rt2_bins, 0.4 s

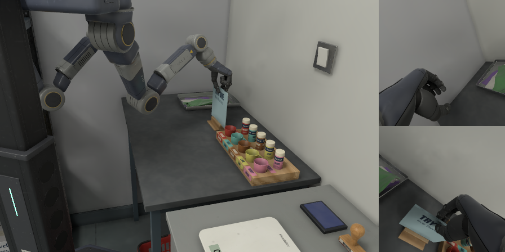R 524 -463 1030, 2 -4 -100, 52 -85 4, 0, tips 15 38 124, 24 52 125, 7 53 125, -10 41 58, -21 41 52. L 567 -43 1111, 41 -21 -89, -91 -3 -41, 28, tips 15 -25 125, 21 -68 126, 4 -68 125, -12 -69 121, -27 -71 109. Base. Camera -696 -636 1451, 87 22 -44, 26 -97 3

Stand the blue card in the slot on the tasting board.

0 128 128 145 128 128 128 255 129 128 128 128 128 128 128 128 128 127 129 127 128 128 128 128 128 128 128 128 128 180 128 128 128 128 128 128 128 128 128 128 128 128 128 128 128 128 128 128
